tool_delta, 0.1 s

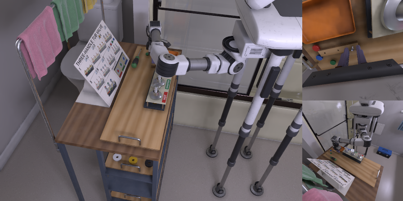R 33 1035 1338, 0 100 0, -20 0 -98, 23. Camera 1096, 1 72 69, 100 -2 0

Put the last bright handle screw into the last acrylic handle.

R500500500500500500496
